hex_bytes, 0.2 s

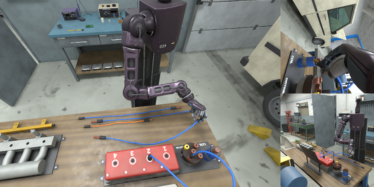R 307 614 321, 2 74 -67, 89 -31 -32, 9, tips 12 27 104, 19 48 105, 4 48 104, -8 36 47, -18 35 43. Base. Camera 803, 0 77 64, 100 1 0

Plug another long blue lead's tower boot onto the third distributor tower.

7F07F580C7FF809805FEC7F77C281980481680880180D8068008008008008008008C05A1868
